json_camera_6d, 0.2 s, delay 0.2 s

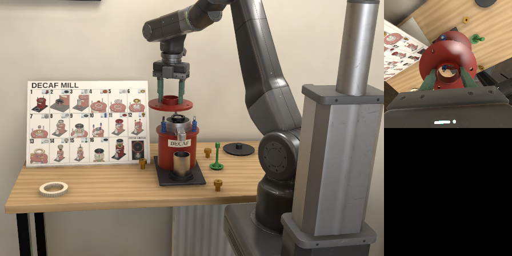R -70 -96 1556, -4 95 31, 96 12 -26, 58. Base. Camera 652, 3 -95 -32
{"arm": {"position": [-0.070, -0.096, 1.556], "rotation": [0.280, -0.291, 0.915, 0.959, 0.120, -0.256], "gripper": 0.058}, "base": [0.000, 0.000, 0.000]}

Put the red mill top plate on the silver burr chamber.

{"arm": {"position": [-0.046, -0.079, 1.582], "rotation": [0.343, -0.288, 0.894, 0.939, 0.134, -0.317], "gripper": 0.048}, "base": [0.000, 0.000, 0.000]}
